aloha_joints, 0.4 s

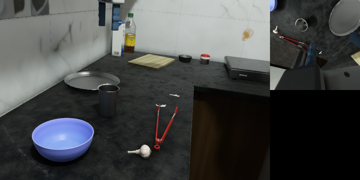R joints -50 129 50 -32 71 148, 452 -475 1111, 0 0 -100, 0 -100 0, 96. Torso joints 881. Camera 839 284 1215, -51 -78 -36, -85 52 8
[-0.868, 2.245, 0.875, -0.565, 1.239, 2.583, 1.00, 0.881]

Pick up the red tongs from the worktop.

[-0.907, 2.269, 0.820, -0.482, 1.276, 2.620, 0.97, 0.881]
